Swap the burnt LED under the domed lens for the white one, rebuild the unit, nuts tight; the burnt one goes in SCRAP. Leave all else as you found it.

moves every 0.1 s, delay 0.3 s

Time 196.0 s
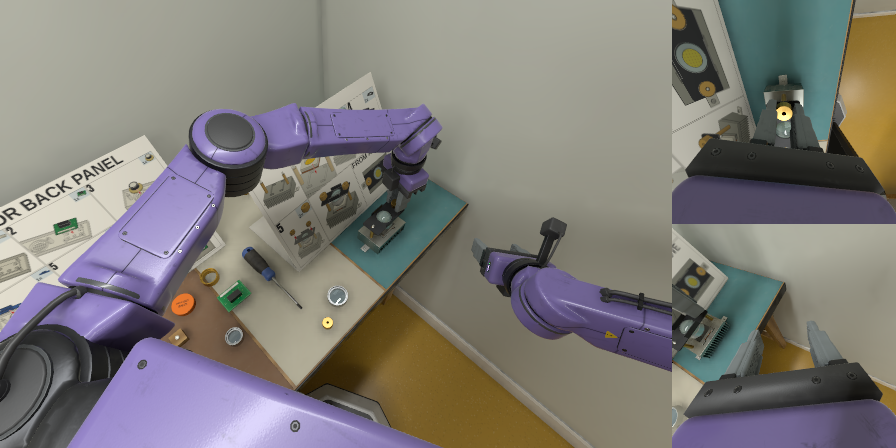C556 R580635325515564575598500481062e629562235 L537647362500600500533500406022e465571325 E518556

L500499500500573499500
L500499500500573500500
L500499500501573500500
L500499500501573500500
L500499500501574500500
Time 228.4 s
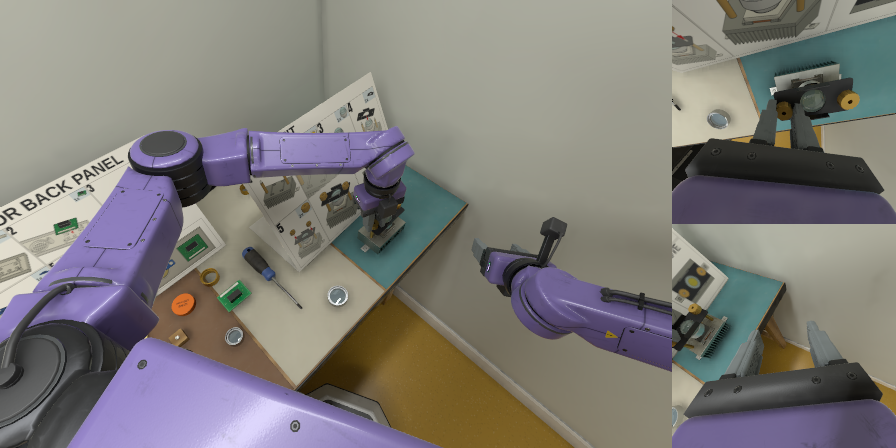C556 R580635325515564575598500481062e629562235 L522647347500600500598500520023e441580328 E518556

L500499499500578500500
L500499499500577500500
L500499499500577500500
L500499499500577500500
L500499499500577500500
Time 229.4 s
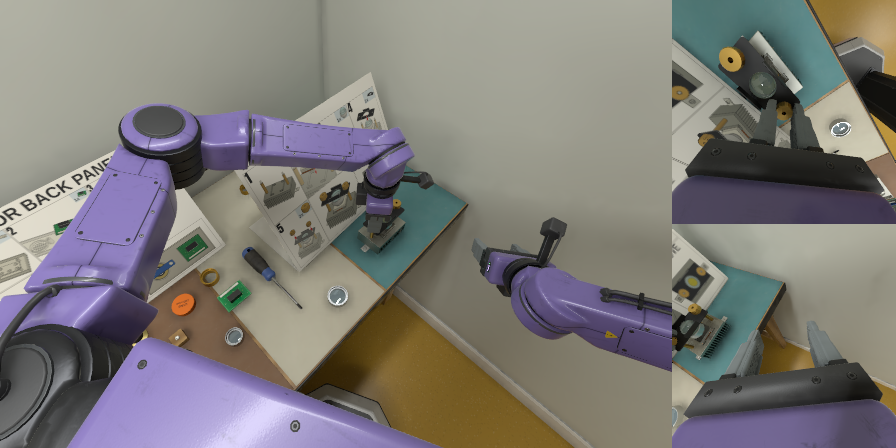C556 R580635325515564575598500481062e629562235 L522647347500600500469500405023e443570328 E518556

L500499499500577500500
L500499499500577500500
L500499499500577500500
L500499499500577500500
L500499499500574500500
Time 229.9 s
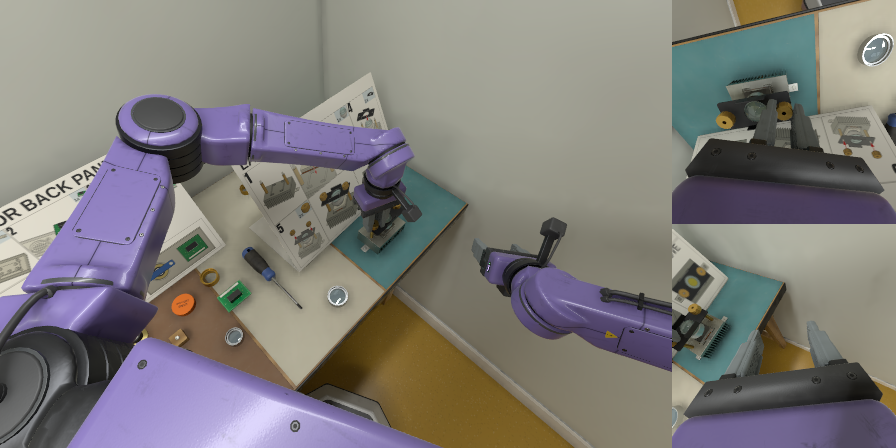C556 R580635325515564575598500481062e629562235 L522647347500600500402500479023e444567328 E518556

L500499499500555500500
hold
hold
hold
hold
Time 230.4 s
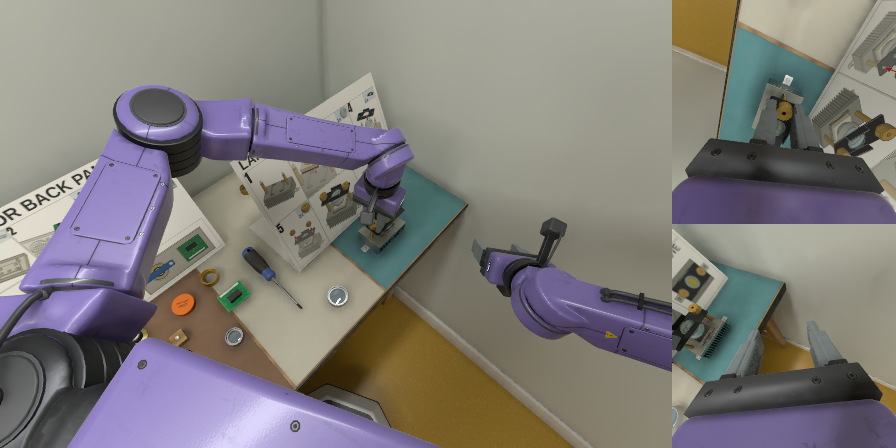C556 R580635325515564575598500481062e629562235 L522647347500600500420500560023e445565328 E518556

hold
L500499499500493500510
L500500499500483500509
L499500500500464500500
L499500500500447500500e496509501
L499500501500435500500
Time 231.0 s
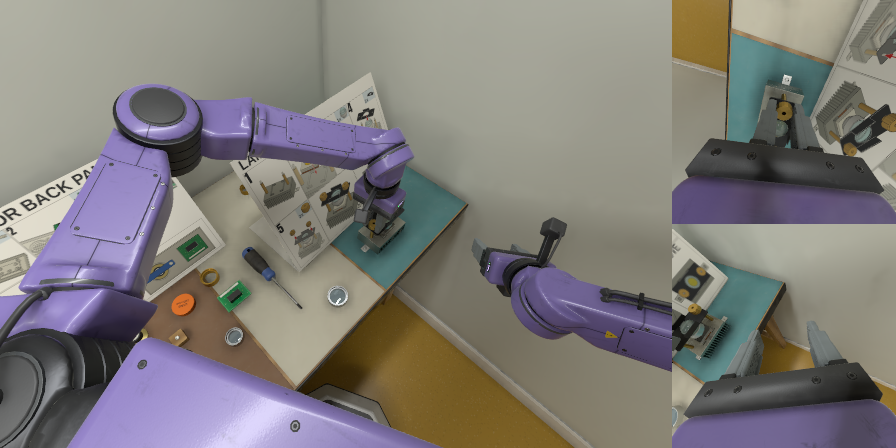C556 R580635325515564575598500481062e629562235 L522647347500600500420500560033e445565328 E518556

L500500501500430500500
L500500500500428500500
L500500500500427500500
L500500500500426500500
L499500500500426500500
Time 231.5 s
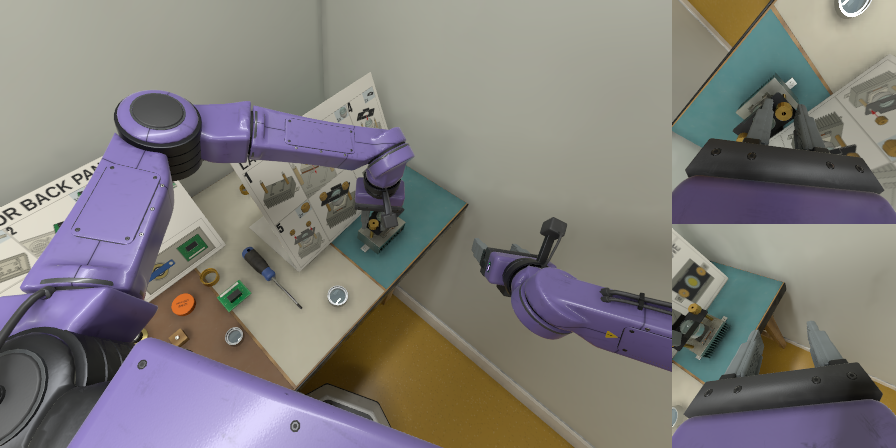C556 R580635325515564575598500481062e629562235 L522647347500600500400500491032e444568328 E518556

L500500500500427500500
L500500500500427500500
L500500500500427500500
L500500500500427500500
Re500500500 L500500500501426500500e497512500
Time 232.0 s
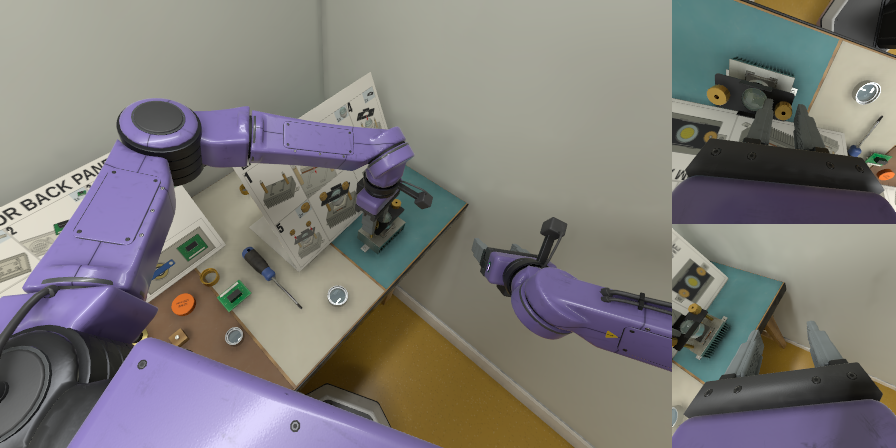C556 R580635325515564575598500481062e629562235 L522647347500600500453500412032e443570328 E518556

L500500500500426500500
L500500500500426500500
L500500500500427500500
L500500500500427500500
L500500500500427501500
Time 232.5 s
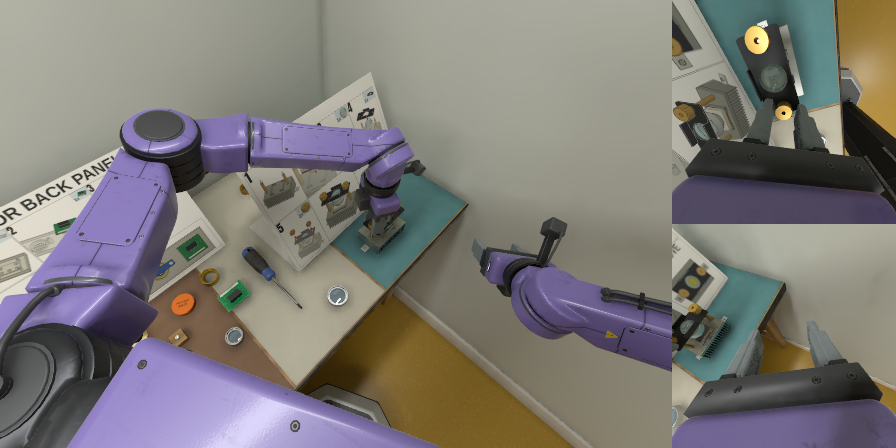C556 R580635325515564575598500481062e629562235 L522647347500600500548500412032e442575328 E518556

L500500500500427501500
L500500500500427501500e497515498
L500500500500427500500
L499500500501426500500
L499500500500426500500
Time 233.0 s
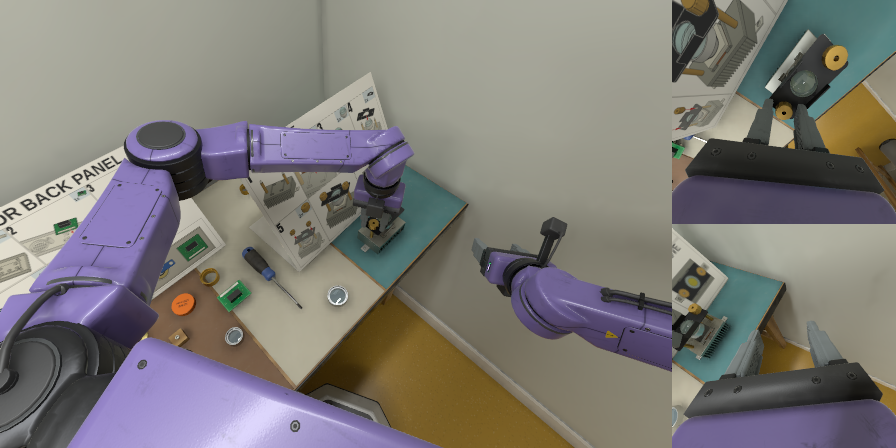C556 R580635325515564575598500481062e629562235 L522647347500600500600500492032e442579328 E518556

L500500499500426500500
L500500500500427500500
L500500500500430501500
L500500500500449500500
L500500500500470500500
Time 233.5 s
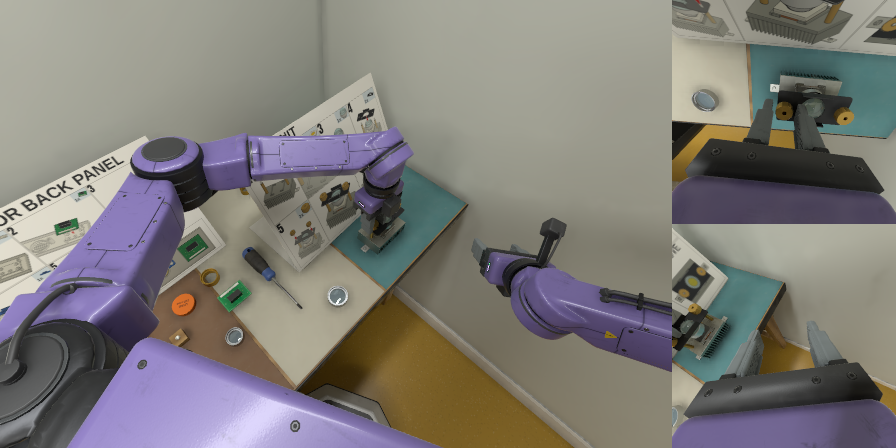C556 R580636325515564575598500481062e629563235 L522647347500600500561500579032e441585327 E518556

hold
hold
hold
hold
L500500500500508500481
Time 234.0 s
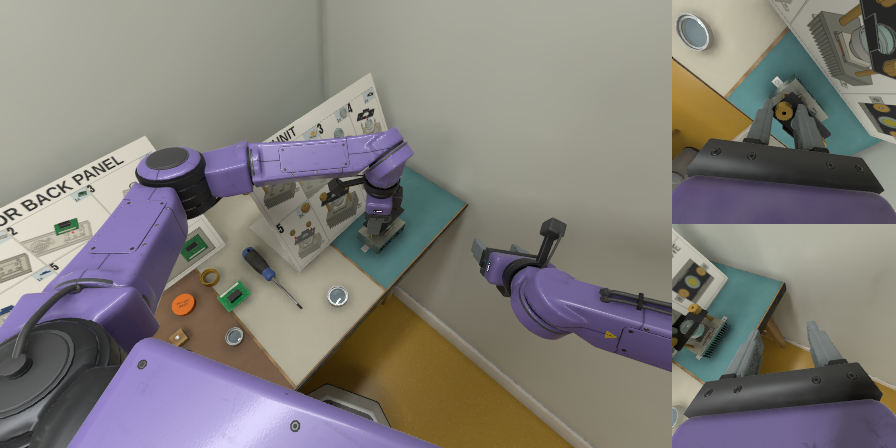C556 R580636325515564575598500481062e629563235 L522648347500600500511500599032e441588327 E518556

L500500500500518500500
L500500499500536500500
L500500499500553500500
L500500499500565500500
L500500499500570501500
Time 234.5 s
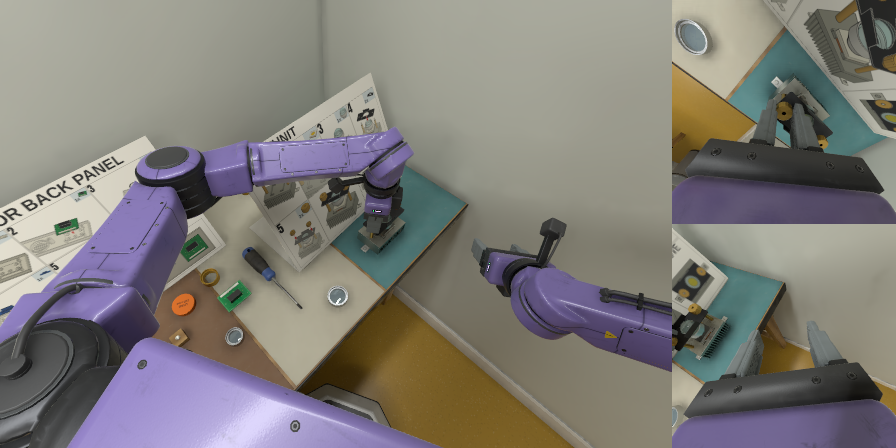C556 R580636325515564575598500481062e629563235 L522648347500600500526500597023e441587327 E518556

L500500499500572501500
L500500499500573500500
L500500499500573500500e500490501
L500500499500573500500
L500500499500573500500
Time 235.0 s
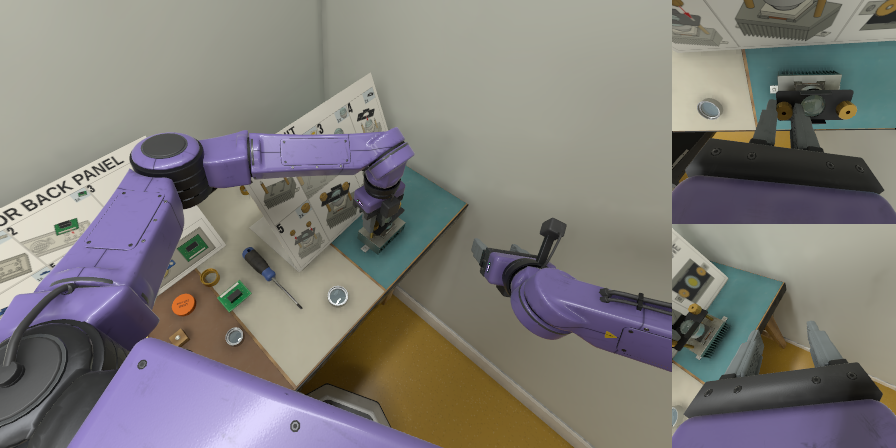C556 R580636325515564575598500481062e629563235 L522648347500600500592500538023e441581328 E518556

L500500499500574500500
L500500499500574500500
L500500499500574500500
L500500499500573500500
L500500499500573500500
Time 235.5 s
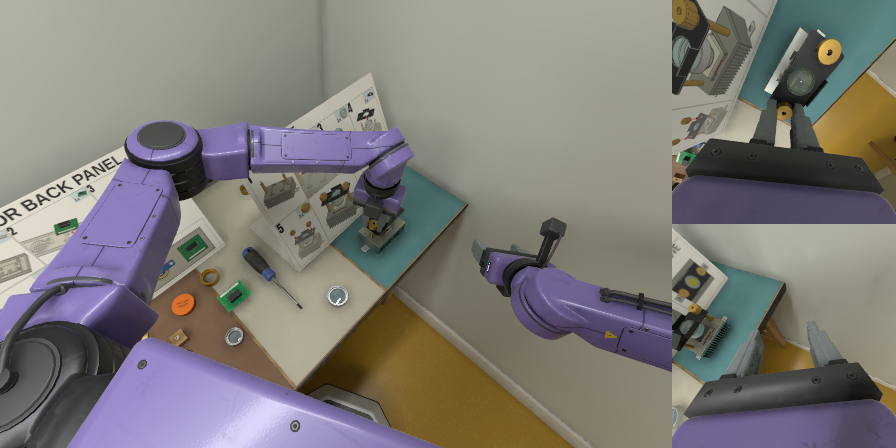C556 R580636325515564575598500481062e629563235 L522648347500600500583500444023e442576328 E518556

L500500499500573500500
L500500499500574500500
L500500499500574500500e503493500
L500500499500574500500
L500500499500573500500
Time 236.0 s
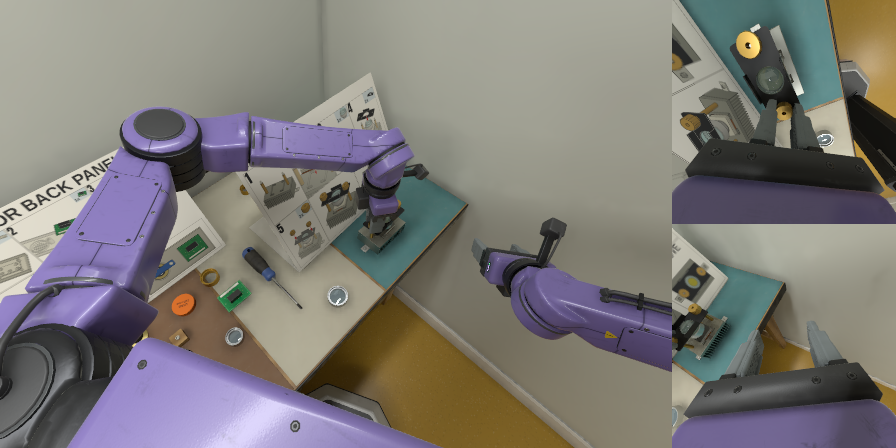C556 R580636325515564575598500481062e629563235 L522648347500600500499500400023e443572328 E518556

L500500500500573500500
L500499500500573500500
L500499500500574500500
L500499500500574500500
L500499500500574500500
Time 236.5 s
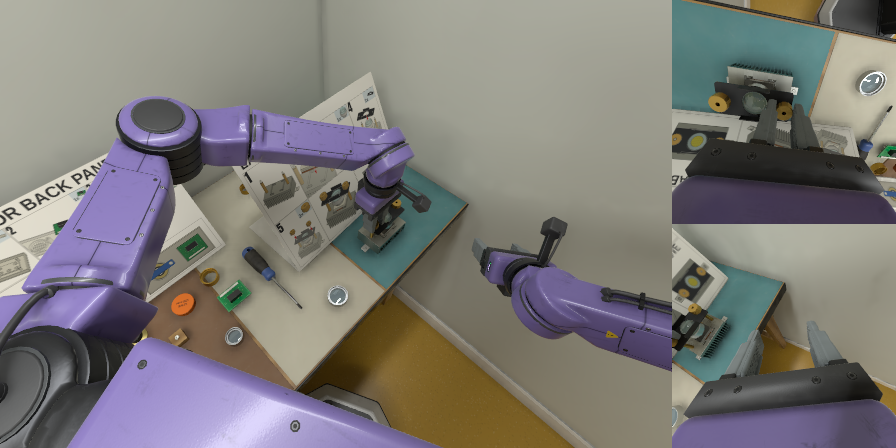C556 R580635325515564575598500481062e629562235 L522647347500600500416500446023e444568328 E518556

L500499500500574500500
L500499500500571500500
L500499500500553500500
L500500500500532500500
hold
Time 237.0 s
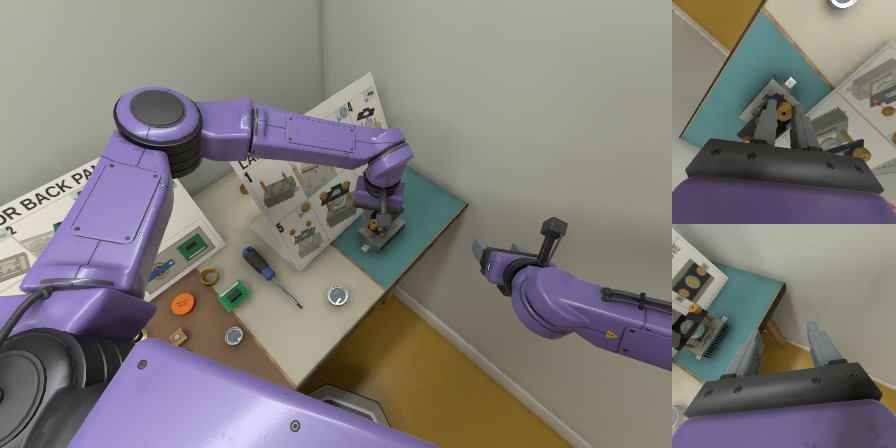C556 R580635325515564575598500481062e629562235 L522647347500600500408500540023e445565328 E518556

hold
hold
hold
L500500500500501500512
hold
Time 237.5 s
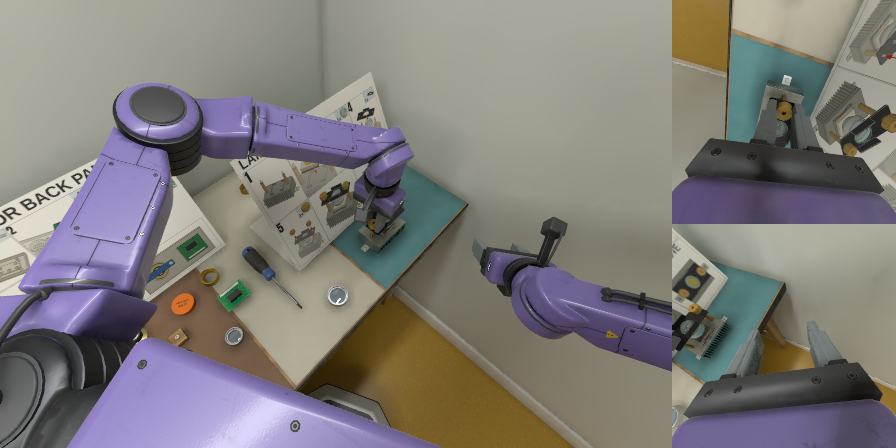C556 R580635325515564575598500481062e629562235 L522647347500600500422500563022e446564328 E518556

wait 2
L500499500
L500495500
L500488499
L499476498500498501500
L498465497499495501500
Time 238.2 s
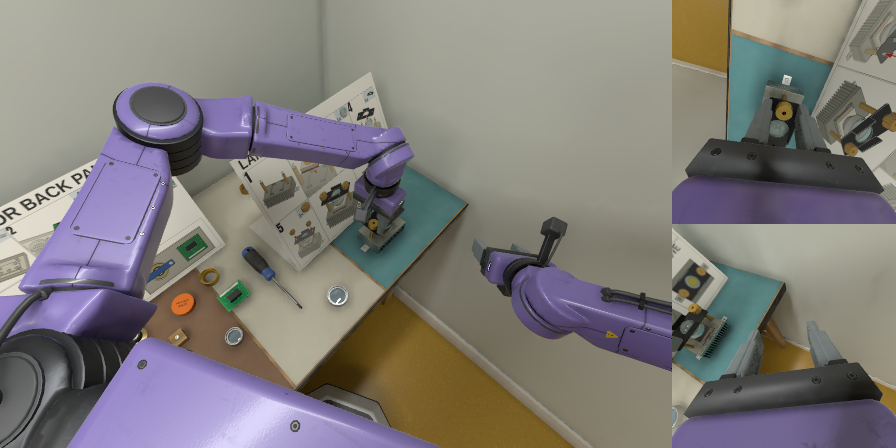C556 R580635325515564575598500481062e629562235 L522647347500600500423500563034e446564328 E518556

L494458493495488503500
L490458488491481505500
L485463481486471507500
L483468476482462508500e488495499
L481472471478456507500
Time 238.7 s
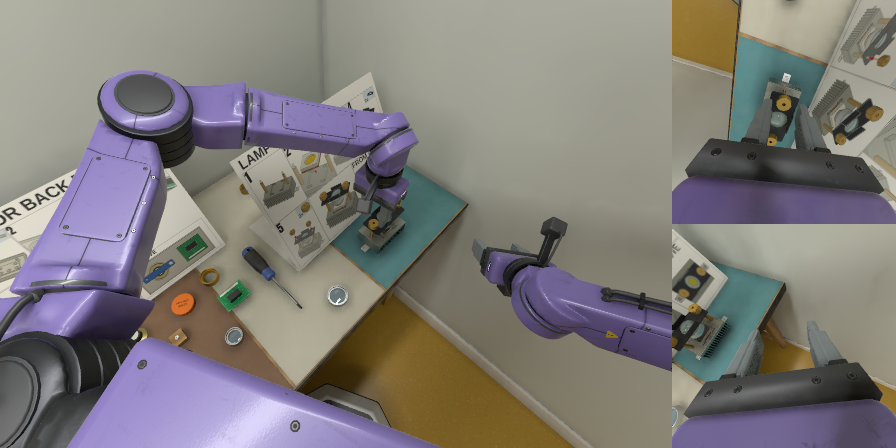C556 R580635325515564575598500481062e629562235 L521636346498600497418500558034e444558327 E518556

L481475469476453505500
L482476469475452502500
L483476469474451500500
L484475470474451496500
L485475471475451493500
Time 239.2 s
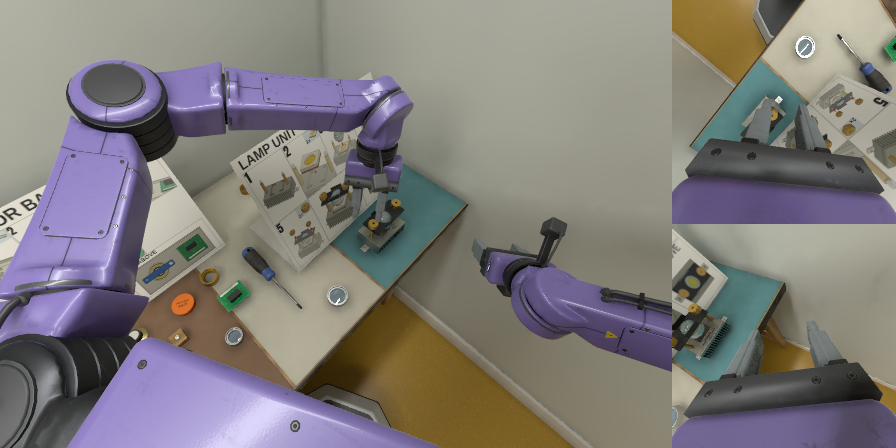C556 R580635325515564575598500481062e629562235 L515625336499596471400501509034e435558326 E518556

L486475474477452490500
L488476477479455488500
L490480482484463489500
L493485487488473491500
L497491492493484494500
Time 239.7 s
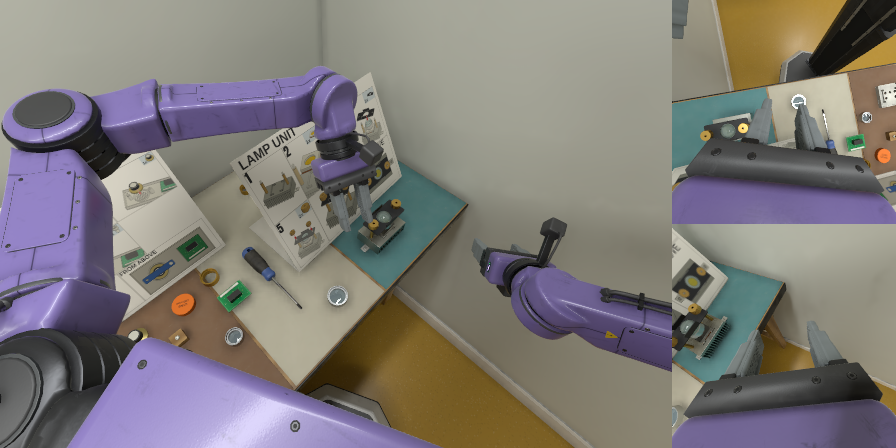C556 R580635325515564575598500481062e629563235 L509615325532581451416501446034e411566320 E518556

hold
hold
hold
hold
hold
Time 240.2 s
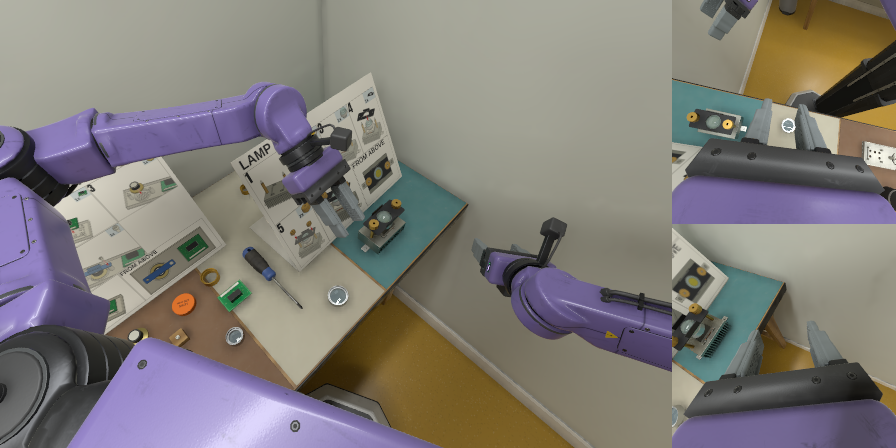C556 R580635325515564575598500481062e629563235 L507610321554571455435500424034e400569314 E518556

hold
hold
hold
hold
hold
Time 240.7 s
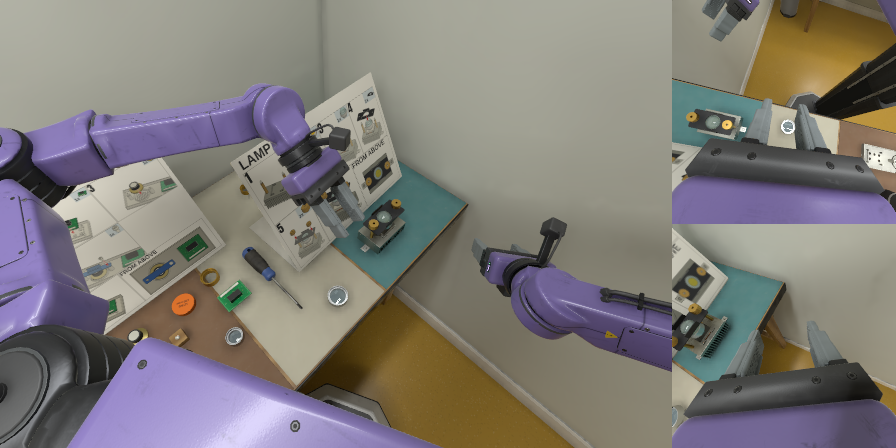C556 R580635325515564575598500481062e629562235 L507610321554571454436500423034e400569314 E518556

hold
hold
hold
hold
hold
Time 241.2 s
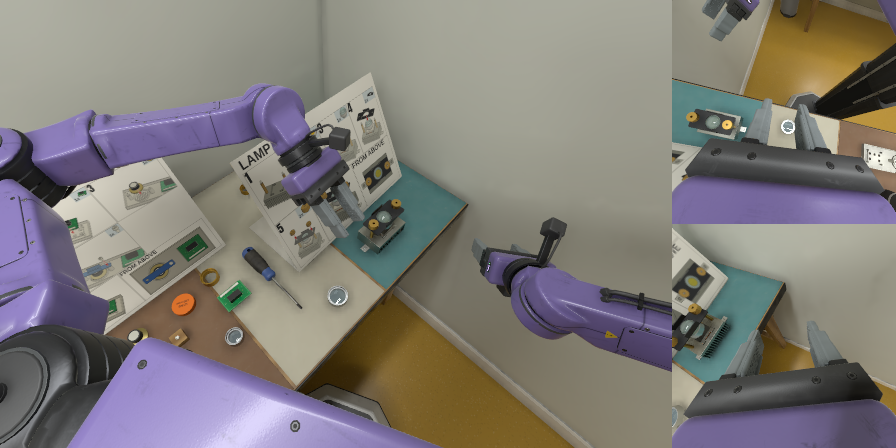C556 R580635325515564575598500481062e629562235 L507610321554571454436500423034e400569314 E518556

done
